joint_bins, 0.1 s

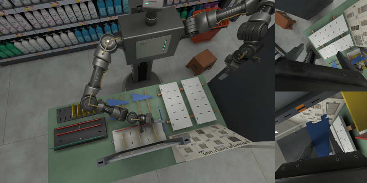R joints 63 37 -105 96 20 11 -15, 557 -27 132, 34 94 -9, -21 -1 -98, 54. L joints 158 50 -135 126 -78 38 -161, 381 380 378, 0 0 -100, 71 -70 0, 110. Torso joints 694. Base. Camera 667 -220 1109, -35 8 -93, 23 97 -1

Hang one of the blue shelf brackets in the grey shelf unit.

128 126 130 122 127 132 130 102 128 128 128 128 128 128 128 255 128 128 128 128
